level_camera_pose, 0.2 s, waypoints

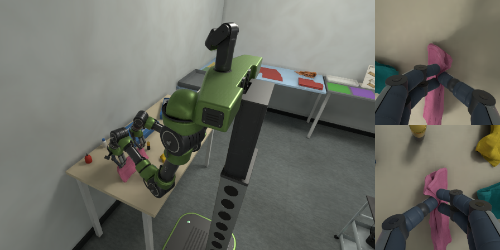R -267 910 1064, 16 98 -8, 88 -18 -44, 0, tips 0 -8 146, 12 7 146, -12 7 147. L -349 911 891, 17 98 -8, -89 18 41, 0, tips 0 9 145, 12 -5 146, -12 -3 147. Base. Camera 1014, 3 56 83, 100 -6 0
R433728516516598492588482456000t500500500i500500500m500500500 L413728473517598492411518541000t500500500i500500500m500500500 B500500500

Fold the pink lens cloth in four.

R428729519513599494589486456000t500530480i500477488m500476487 L408729475513599494410514540000t500472482i500523487m500524486
